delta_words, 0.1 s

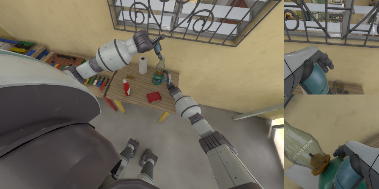R 160 751 596, -81 26 52, 54 1 84, 119, tips 21 -22 147, 30 138 149, 6 139 150. L 130 485 588, 55 84 5, 9 0 -100, 73, tips 22 -11 153, 34 -104 154, 9 -105 154. Base. Camera 835, 0 89 45, 100 0 0

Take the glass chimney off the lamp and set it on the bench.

R right 0t500510506i500490506m500489505 L right 4 down 11 away 1 close 8t500491499i499504500m500504499 B500500500
